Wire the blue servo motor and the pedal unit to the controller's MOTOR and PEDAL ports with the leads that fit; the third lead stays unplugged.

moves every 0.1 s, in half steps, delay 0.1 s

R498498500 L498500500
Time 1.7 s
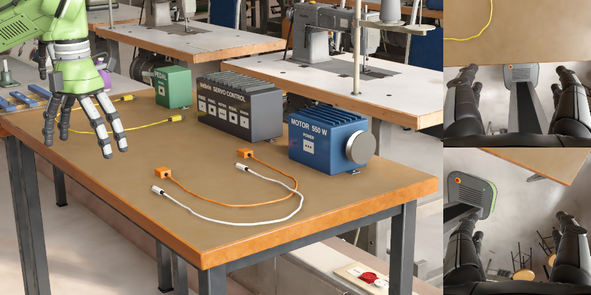C518 R434596553503600501581498441126t518426647i518574647m482574647r482426647e366551587 L395595682505600498550496413126t518574647i518426647m482426647r482574647e319552669

B504500498
B513500493
B525499487
B536498481
B545498477
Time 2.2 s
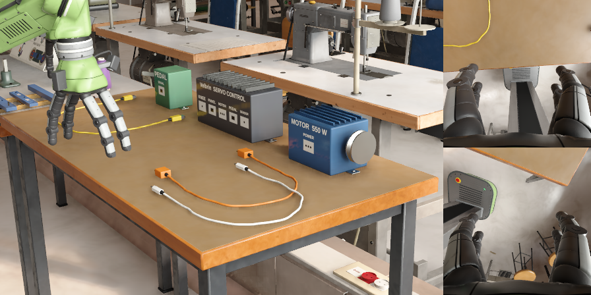C518 R438595553504600501579497438126t518426647i518574647m482574647r482426647e373551590 L404595684506600499547496412126t518574647i518426647m482426647r482574647e329553674

B551497474
R504502502 B553497472
B551497472
B547498475
B539498480
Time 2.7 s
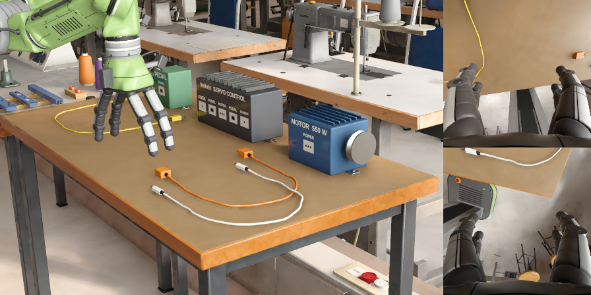C518 R458596556503600500572498431126t518426647i518574647m482574647r482426647e394551599 L437596690505600498538496408126t518574647i518426647m482426647r482574647e359552686

B529499485
B517499491
hold
hold
hold
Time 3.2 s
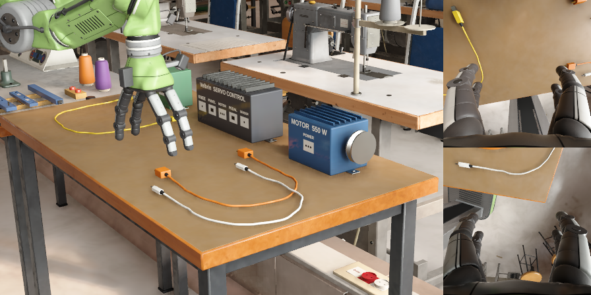C518 R463596556503600500570498428126t518426647i518574647m482574647r482426647e401551601 L446596690505600498535496406126t518574647i518426647m482426647r482574647e368552689

hold
hold
hold
hold
hold
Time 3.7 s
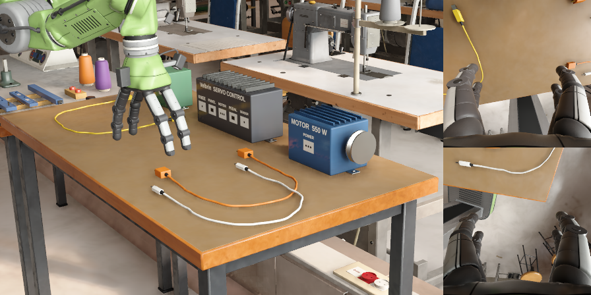C518 R463596556503600500570498429126t518426647i518574647m482574647r482426647e401551601 L446596690505600498535496406126t518574647i518426647m482426647r482574647e368552689

hold
hold
R510500499498492498500t500504500i500496500m500496500r500504500 L505498510500498500500
R528504498496480494500t500510500i500490500m500490500r500510500 L515500525500494500500
R552508497491464490500t500512500i500489500m500489500r500511500 L533500544500490500500
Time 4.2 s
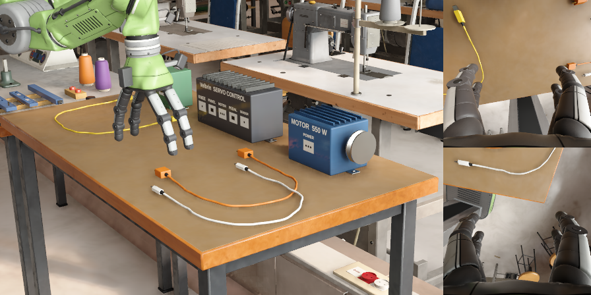C518 R465596556505600499575495434122t518431647i518569647m482569647r482431647e402552600 L447596692505600498537496407126t518574647i518426647m482426647r482574647e370552690

R574512494487448487500t500510500i500489500m500489500r500511500 L546500562500488502500
R594516491483434483500t500507500i500489500m500489500r500511500 L558500577500484502500
R605518488479424481500t500505500i500489500m500489500r500511500 L565500586502480502500
R609520488473422481500t500505500i500489500m500489500r500511500 L567498592502480502500
R609520486469422482500t500506500i500489500m500489500r500511500 L565498594502480500500
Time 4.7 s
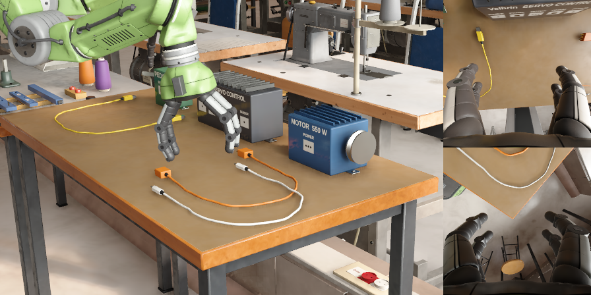C518 R491601553521597490597478491092t518444647i518552647m482552647r482448647e412558595 L463596713502600498551497414126t518574647i518426647m482426647r482574647e389550696

R605520488467424484500t500507500i500489500m500489500r500511500e537508486 L565496594502480500500
R598518493465426488500t500508500i500489500m500489500r500511500 L565496592502480500500
R575516514467430492500t500509500i500490500m500490500r500510500 L565498592502480500500
R548516541472434498500t500509500i500495500m500495500r500505500 L565498590502480500500
R516514575478438505500t500509500i500496500m500496500r500504500 L557496583504482498500
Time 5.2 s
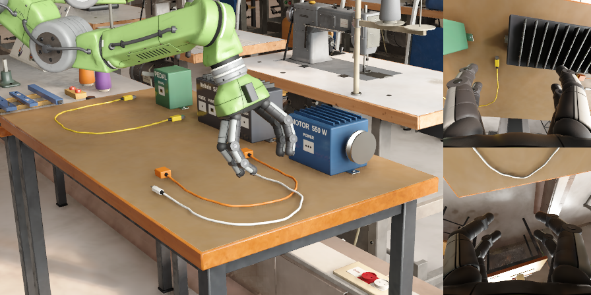C518 R515606555537591483578479559064t518456647i518537647m482537647r482463647e420559593 L482596738500600498566499425126t518574647i518426647m482426647r482574647e411543709

R494510601483440511500t500504500 L548496571504486498500
R478508611487442513500t500505500 L533498550502490498500
R474508616489442515500t500502499i500496499m500496499r500504499 L520496531502494498500
R475510618489442515500t500508499i500488498m500488498r500512498 L509498512
R476510616491442515500t500501500i500499500m500499500r500501500 L502498502502498498500
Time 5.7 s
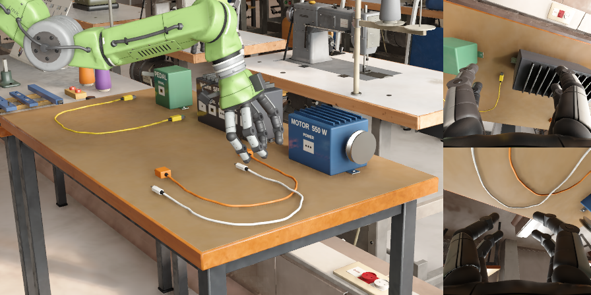C518 R511609585534594490536497593051t518464646i518532646m482532646r482468646e414559598 L490596750499600499572500431126t518574647i518426647m482426647r482574647e421537717

R476510616493442512500t500501500i500503500m500503500r500497500e495488510 Le500504500
R478508615495442512500
R478508615495442512500r500496500
R481510617495440510500
R483510617496440508500i500501500m500501500
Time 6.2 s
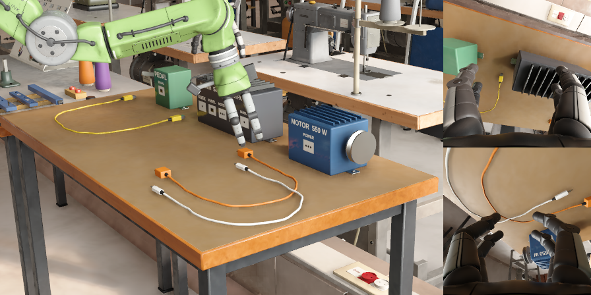C518 R506612613527596498488506599053t518465646i518534646m482534646r482466646e413557600 L490596750500600500573500431126t518574647i518426647m482426647r482574647e421537716

R482508615498440508500
R480508609498440506500
R478510599496438506500
R464512568494432506500
R446512533492426504500
